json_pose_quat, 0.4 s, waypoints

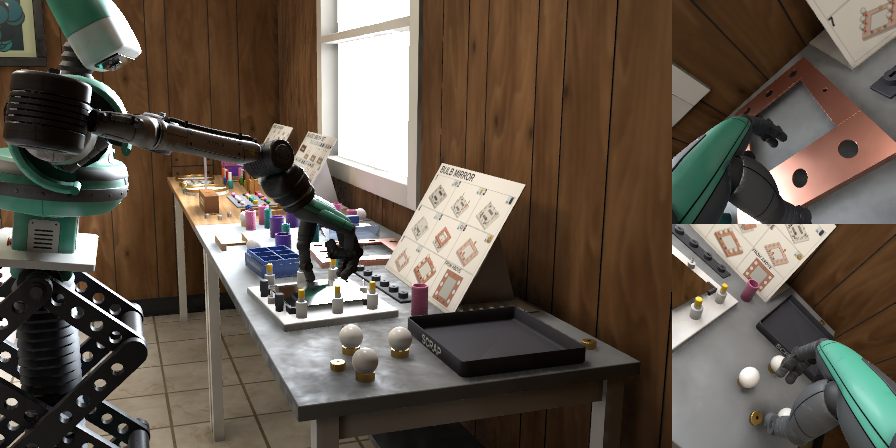R 442 -362 916, 0 0 -100, 99 17 0, 43, tips 15 18 124, 24 76 126, 6 76 125, -10 40 66, -21 39 60. L 643 370 809, 5 -1 -100, -100 7 -5, 85, tips 15 2 124, 24 -97 125, 6 -97 125, -10 -41 66, -21 -39 60. Base. Camera 125 -1491 1222, 28 94 -19, 96 -28 -1
{"right": {"position": [0.442, -0.362, 0.916], "rotation": [0.001, -0.644, -0.765, -0.001], "gripper": 0.043, "thumb": [0.015, 0.018, 0.124], "index": [0.024, 0.076, 0.126], "middle": [0.006, 0.076, 0.125], "ring": [-0.010, 0.040, 0.066], "little": [-0.021, 0.039, 0.060]}, "left": {"position": [0.643, 0.370, 0.809], "rotation": [0.016, -0.683, 0.730, -0.022], "gripper": 0.085, "thumb": [0.015, 0.002, 0.124], "index": [0.024, -0.097, 0.125], "middle": [0.006, -0.097, 0.125], "ring": [-0.010, -0.041, 0.066], "little": [-0.021, -0.039, 0.060]}, "base": [0.000, 0.000, 0.000]}

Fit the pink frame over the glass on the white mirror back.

{"right": {"position": [0.443, -0.362, 0.916], "thumb": [0.015, 0.017, 0.125], "middle": [0.006, 0.076, 0.126], "ring": [-0.010, 0.040, 0.065]}, "left": {"position": [0.643, 0.370, 0.776], "rotation": [0.017, -0.683, 0.730, -0.023], "gripper": 0.071, "thumb": [0.015, -0.004, 0.125], "index": [0.024, -0.091, 0.126], "middle": [0.006, -0.092, 0.125], "ring": [-0.010, -0.041, 0.065], "little": [-0.021, -0.039, 0.059]}}
